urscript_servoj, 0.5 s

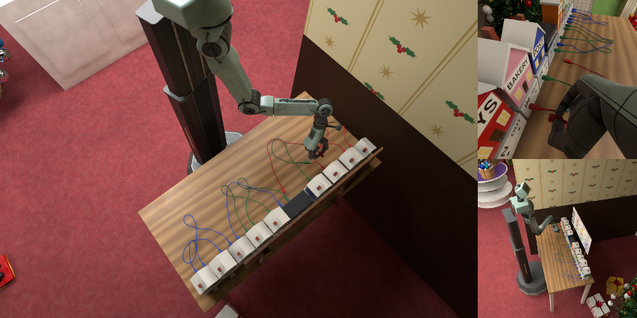R joints -32 11 81 -32 -96 152, 563 147 68, 52 8 -85, -32 -90 -28, 0, tips 22 42 128, 24 69 131, 8 54 75, -13 51 68. Torso joints 788. Base. Camera 637 -549 1485, -26 28 -92, 80 60 -4
servoj([-0.5672, 0.2001, 1.4172, -0.5525, -1.6828, 2.6551])
rq_move(254)
set_thumb([0.022, 0.042, 0.128])
set_index([0.024, 0.069, 0.131])
set_middle([0.008, 0.054, 0.075])
set_ring([-0.013, 0.051, 0.068])
set_torso([0.788])
set_base([0.000, 0.000, 0.0000])

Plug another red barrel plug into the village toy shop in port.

servoj([-0.6019, 0.3535, 1.1286, -0.4494, -1.5320, 2.8430])
rq_move(255)
set_thumb([0.025, 0.059, 0.120])
set_index([0.028, 0.053, 0.121])
set_middle([0.008, 0.053, 0.076])
set_base([0.000, 0.000, -0.0001])
